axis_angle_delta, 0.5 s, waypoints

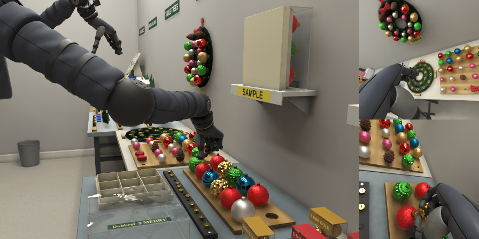R 622 -309 68, 0 0 -100, 92 38 0, 8, tips 18 31 106, 18 63 108, 6 43 73, -10 41 64, -22 40 58. L 559 170 427, 0 0 -100, -100 0 0, 96, tips 15 12 123, 21 -106 124, 4 -106 125, -13 -107 122, -28 -104 102. Base. Camera -111 -965 377, 68 72 -18, 73 -69 0

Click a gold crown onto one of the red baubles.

right position: -0.1 0.0 0.2; rotation: 0.00 0.00 -1.00 32.9; gripper: 0.7; thumb: 0.0 0.0 0.0; index: 0.0 0.0 0.0; middle: 0.0 0.0 0.1; ring: 0.0 -0.1 0.1; little: 0.0 -0.1 0.1
left position: 0.0 0.0 0.0
base: 0.0 0.0 0.0
